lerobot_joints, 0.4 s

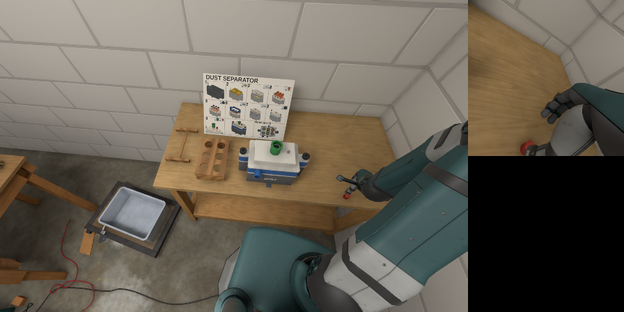R joints 21 31 138 -26 1, 460 -138 96, 0 1 -100, 93 -37 0, 48, tips 15 16 124, 21 78 125, 4 78 125. Torso joints 709. Base. Head 21 58. Camera 4 197 826, 49 19 -85, 35 -94 0
{"j1.pos": 21.1, "j2.pos": 30.6, "j3.pos": 138.5, "j4.pos": -26.1, "j5.pos": 0.8, "grip.pos": 50, "thumb_x.pos": 15.3, "thumb_y.pos": 15.5, "thumb_z.pos": 123.8, "index_x.pos": 21.0, "index_y.pos": 78.4, "index_z.pos": 125.0, "middle_x.pos": 3.9, "middle_y.pos": 78.3, "middle_z.pos": 125.0, "t1.pos": 709.0, "forward.pos": 0.0, "left.pos": 0.0, "turn_left.pos": 0.0, "pan.pos": 20.6, "tilt.pos": 58.3}

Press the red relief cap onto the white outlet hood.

{"j1.pos": 23.9, "j2.pos": 40.0, "j3.pos": 135.0, "j4.pos": -32.0, "j5.pos": -0.1, "grip.pos": 50, "thumb_x.pos": 15.4, "thumb_y.pos": 15.2, "thumb_z.pos": 123.8, "index_x.pos": 21.0, "index_y.pos": 78.6, "index_z.pos": 125.0, "middle_x.pos": 3.9, "middle_y.pos": 78.5, "middle_z.pos": 125.0, "t1.pos": 709.0, "forward.pos": 0.0, "left.pos": 0.0, "turn_left.pos": 0.0, "pan.pos": 20.6, "tilt.pos": 58.3}
